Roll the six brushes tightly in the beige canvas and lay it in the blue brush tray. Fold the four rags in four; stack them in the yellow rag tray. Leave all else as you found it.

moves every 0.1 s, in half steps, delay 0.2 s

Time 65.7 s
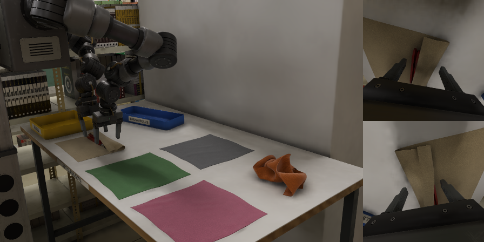C517 R420623595485597519420500440084e484530559 L404623617514597481580500559084e382531688

L503508500
R501502502500500500497 L503500500500500500497
R501500502 L503498500e504494502
R501500502500500500497 L501500502500500500497e504494502
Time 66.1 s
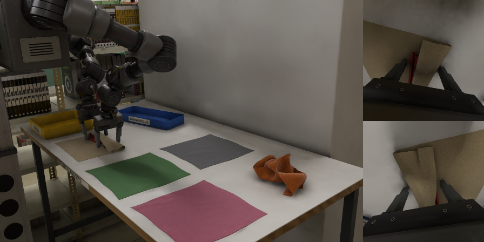C517 R420627595485597519420500440078e483533558 L404627617514597481580500559078e380534687

R504498502 L502500503
R502500503500500500497 L504500502500500500497
hold
R501500502500500500497 L503500500500500500497
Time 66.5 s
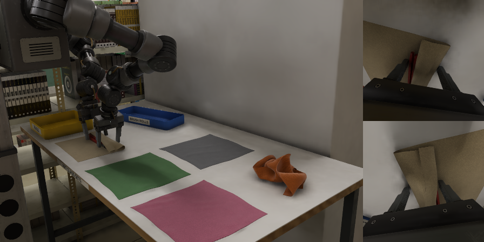C517 R421626595485597519420500440072e483533558 L404627618514597481580500559072e381533687

hold
R504498502500500500497 L502498503500500500497
hold
R504500502500500500497 L502500503500500500497
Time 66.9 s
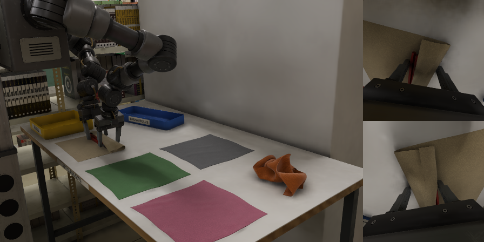C517 R421627596485597519420500440066e483533558 L405627618514597481580500559066e381533687

L504500502
R502500503502500499497 L504500502500500500497
hold
R501500502500500500497 L501500502500500500497
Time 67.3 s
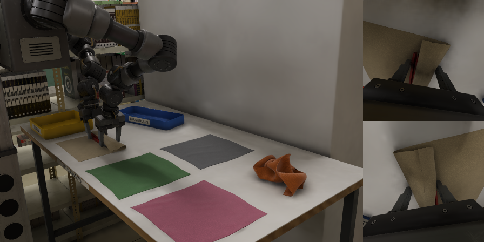C517 R422627596485597519420500440060e483532558 L405626618514597481580500559060e381533687

hold
R500500500500500500497 L500500500500498500497
hold
R502500499500500500497 L500500500500500500497
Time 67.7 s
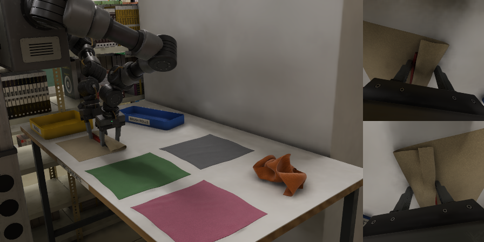C517 R422627596485597519420500440054e483532558 L406626619514597481580500559055e381532688

hold
R500500500500500500497 L500500500500500500497
hold
R500500500500500500497 L499500498500500500497
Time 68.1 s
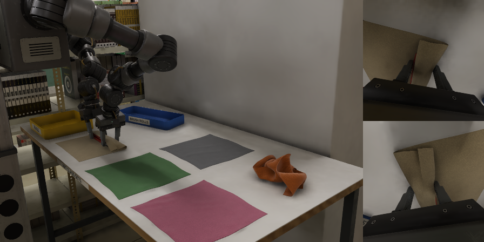C517 R422627596485597520420500440050e483532558 L406626619514597481580500560050e381533688

hold
R500500500500500500497 L500500500500500500497
hold
R500500500500500500497
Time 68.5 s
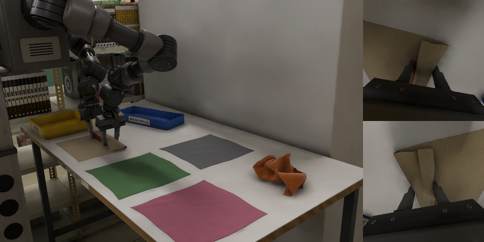C517 R422627596485597520420500440042e483532558 L406626618514597481580500560043e381533688

hold
Re498512491
Re496534472
R497500500e491554456
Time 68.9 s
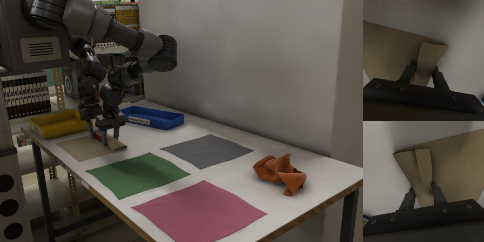C517 R422627596485597520420500440039e483532558 L406627619514597481580500560043e381533688

Re486562450
R500500500e480562452
Re477560454
Re473558458
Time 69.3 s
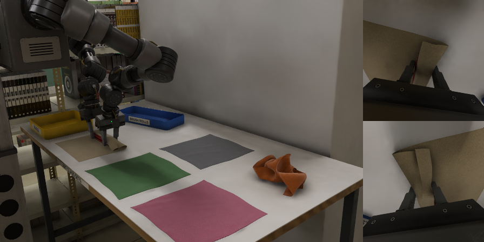C517 R422627596485597519420500440039e482541550 L406627619514597481580500560043e381533688

R500498500504500495500 L500498500504500495500
R503494500510502487500 L503494500510500487500
R504492502515500481500 L504492502514500482500
R502492503514500479500 L502492503514500479500
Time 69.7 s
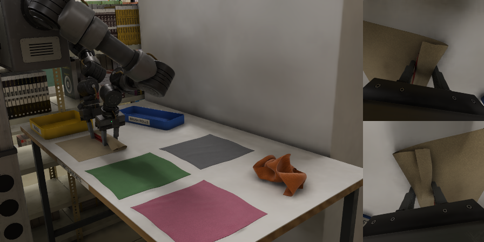C517 R422626596487597521420502440039e478551543 L406626619516597482580498560043e381533688

R502492503514500479500 L502492503514500479500
R502492503517500479500 L502492503517500479500
R502492503517500479500 L504492502517500479497
R504492502515500481500 L504492502517500479500e499520488
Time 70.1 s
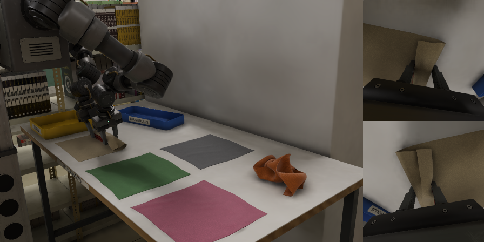C517 R423625597501595530421519441039e476552544 L407625619530595492579481559043e380535687

R505492504515500481500 L503492500514500479500e492518493
R504494502514500479500 L504494502514500479500e495512496
R502494503516500478500e468534495 L504494502514500479500
R501492504516500478500e466538486 L504492499515500481500
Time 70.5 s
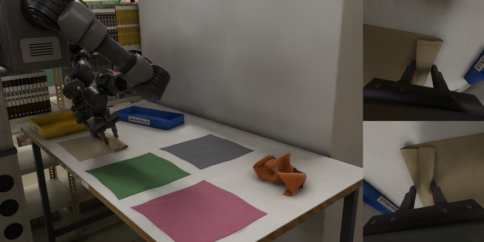C517 R424623597513590541425536444039e474555544 L407623620543590501575464556040e379539685

R504494502515500481500e474530482 L500494503517500482500
R506494501514500482500e484516492 L505492504514500482500e613460420
R506496501512500483500e494506502 L506494505514500482500e568492434
R504494502512502483500 L507494502514500482500e515524463
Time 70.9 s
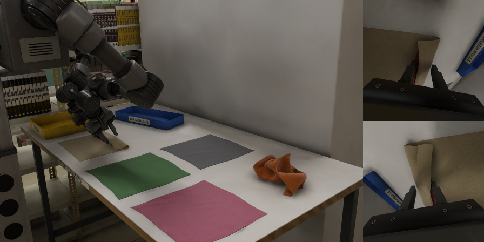C517 R424622598525583549432551448039e468561543 L407622620554583511569449551040e389535679

R501494504514502482500 L499498506514500482500e482546483
R499494506515500481500 L501494504514500479500
R502494503515500481500e487500523 L502494503514500482500e477544487
R504496499510500487500 L504496499510500487500
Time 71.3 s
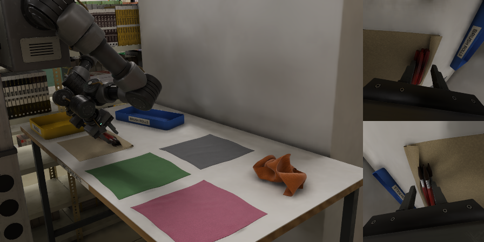C517 R425621599535575556438564454039e466562543 L408621621564575517562436546040e397536669

hold
hold
hold
hold
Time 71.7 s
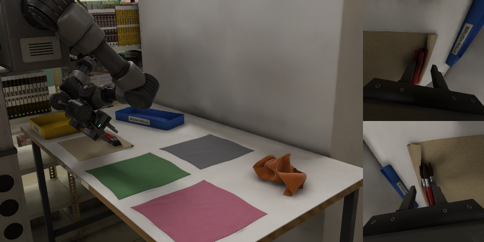C517 R425620599540569561443571458039e465562546 L409620621570568521557429542040e395542667

hold
hold
R494486495500500500496 L494490495496500505500e476508524
R488474491 L485484491491500512500e450512544
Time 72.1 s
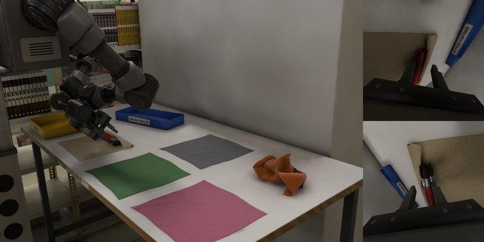C517 R425620599540569560443571458039e465562546 L409620621570568521557429542040e395542667

R504466502496500505500 L487484493486498518500e443506554
R526468520493498511497 L492490496484500522497e448496553
R548480536491498517497 L498496497481500525500e434500556
R551496539489498519497 L500496497481500525500
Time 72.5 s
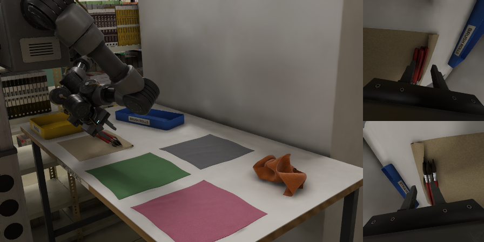C517 R425615599539570559442569457034e465565540 L407618620563575517562437547040e388544674

R536502527493500513497 L502496499487500515500e405536534
R511502511496500505497e524464527 Le452528504
R500500500498500501497e506490508 Le498520484
R501502494500500500497e499504496 Le484532482
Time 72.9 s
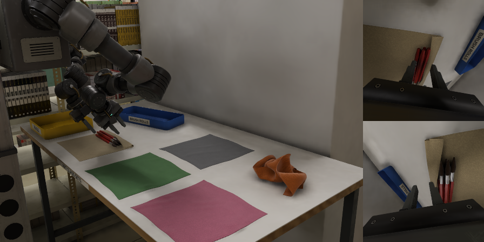C517 R433614605531577555436560452028e474555543 L407618620552585509570451552037e368549684

R502500496500500500497e500502500 Le481534479
R500500500500500500497 Le479536476
R500500503500500500496 Le476538473
R501500504498500501500 L498500501498500501500e467544470
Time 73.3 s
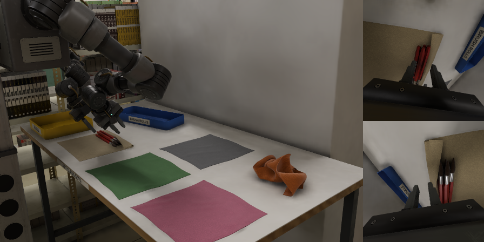C517 R433614604531577555436560452022e475554544 L407617619552585509570451552037e366553681

R515502513496498508500e533440540 L500498497495500506500e437552471
R532506521493498513500e555390561 L502498493489500511500e492508496
R539504528488498517500e558380559 L500498503486500518497e562446528
R526508520483498523500e535430519 L502498509486500521500e582416543
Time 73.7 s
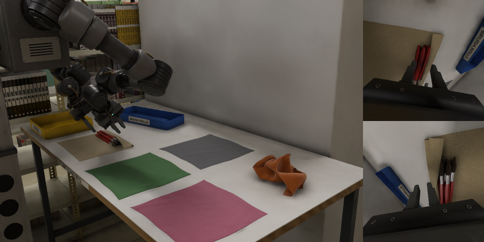C517 R435615606528579554434557451019e477551546 L407617619550586506571455553037e359562675

R517508512478500527500 L499500508484500528500e552426544
R507504502475500527500 L498498501481500528500e527436538
R500502500475502527500 L500494500481500525496
R500504500476502524500 L501496504481500525500e508460527
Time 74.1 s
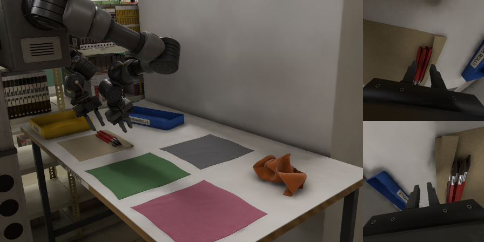C517 R440616610515588544427540445019e485534553 L407617620537593497577471557034e369551682

R500506500477500526500 L505500506481500525500
R499506498475500527500 L509502511482502526500
R498506497475500527500 L513504513485502527497
R495506496476500524500 L513506517486502528500e519472508
